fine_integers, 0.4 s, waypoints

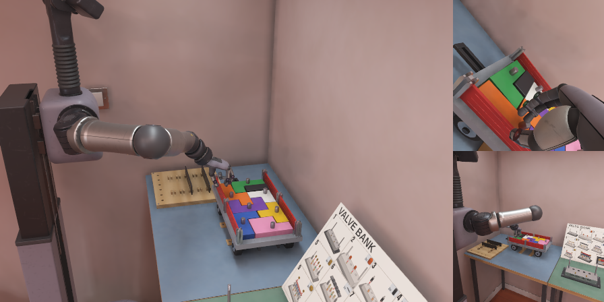R 506 -98 133, 8 0 -100, 100 0 8, 17, tips 13 24 105, 20 54 105, 6 54 105, -8 35 50. Base. Camera 232 -1395 873, 20 88 -42, 98 -22 1
50571,-9827,13274,21796,21770,839,1739,1267,2413,10455,1979,5397,10547,582,5428,10527,-823,3493,5048,0,0,0

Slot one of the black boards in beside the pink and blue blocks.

45766,5265,12952,22068,22082,304,1853,1274,2375,10453,1978,5460,10549,580,5491,10529,-819,3412,5537,-6,-3,3
